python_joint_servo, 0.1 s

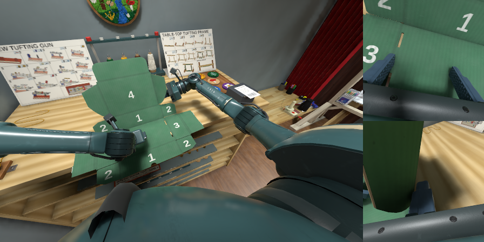R joints 55 29 -42 60 -63 69 -73, 610 -110 83, 16 93 -32, 98 -17 -3, 0. L joints 95 20 -115 118 -138 81 -66, 459 48 18, 66 4 -75, 6 -100 0, 100. Torso joints 349. Base. Camera 101 -32 429, 65 -28 -71, -39 -92 0
right.servo_j([0.962, 0.510, -0.735, 1.047, -1.106, 1.204, -1.279])
right.gripper.move(0.000)
left.servo_j([1.657, 0.342, -2.004, 2.064, -2.403, 1.410, -1.153])
left.gripper.move(0.100)
torso.move(0.349)
base.move(0.000, 0.000, 0.000)

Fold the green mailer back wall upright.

right.servo_j([0.968, 0.502, -0.736, 1.029, -1.104, 1.212, -1.286])
left.servo_j([1.636, 0.344, -2.015, 2.041, -2.397, 1.369, -1.168])
torso.move(0.347)
